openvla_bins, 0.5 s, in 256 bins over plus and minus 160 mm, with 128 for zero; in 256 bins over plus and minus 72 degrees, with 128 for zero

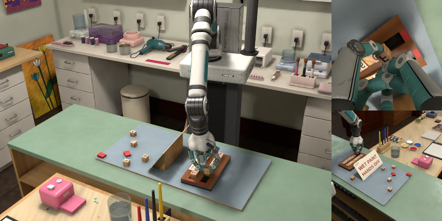R 147 211 1435, 15 90 40, -87 -7 48, 18, tips 0 -25 148, -14 4 118, 7 11 148, -8 11 149, 20 7 91. Base. Camera 927, -4 -89 -46

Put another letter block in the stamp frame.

127 140 136 129 127 132 6 128 128 128 128 128 128 128 128 128 128 128 128 128 128 128 128 128 128
